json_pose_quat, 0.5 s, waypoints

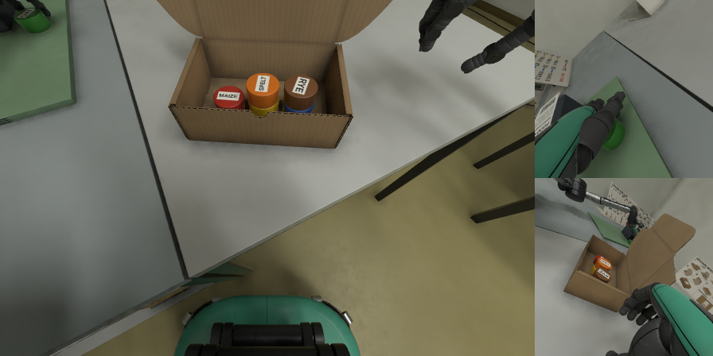R 547 -237 830, 7 24 -97, 32 91 25, 50, tips 15 14 124, 21 79 125, 4 80 125, -13 80 122, -27 82 109. L 765 485 740, 5 3 -100, -91 -41 -5, 19, tips 55 -103 76, 23 -120 118, 4 -154 102, -15 -124 115, -39 -121 87. Base. Head 0 34. Camera 289 0 982, 45 0 -90, 0 -100 0
{"right": {"position": [0.547, -0.237, 0.830], "rotation": [0.014, 0.168, 0.978, 0.126], "gripper": 0.050, "thumb": [0.015, 0.014, 0.124], "index": [0.021, 0.079, 0.125], "middle": [0.004, 0.080, 0.125], "ring": [-0.013, 0.080, 0.122], "little": [-0.027, 0.082, 0.109]}, "left": {"position": [0.765, 0.485, 0.740], "rotation": [0.023, -0.840, 0.542, -0.013], "gripper": 0.019, "thumb": [0.055, -0.103, 0.076], "index": [0.023, -0.120, 0.118], "middle": [0.004, -0.154, 0.102], "ring": [-0.015, -0.124, 0.115], "little": [-0.039, -0.121, 0.087]}, "base": [0.000, 0.000, 0.000], "head": [-0.002, 0.601]}

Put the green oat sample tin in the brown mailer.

{"right": {"thumb": [0.015, 0.015, 0.124], "ring": [-0.013, 0.080, 0.121]}, "left": {"position": [0.663, 0.432, 0.739], "rotation": [0.018, -0.836, 0.549, -0.012], "gripper": 0.021, "thumb": [0.056, -0.103, 0.076], "index": [0.023, -0.124, 0.115], "middle": [0.004, -0.153, 0.102], "ring": [-0.014, -0.123, 0.115], "little": [-0.040, -0.121, 0.086]}}
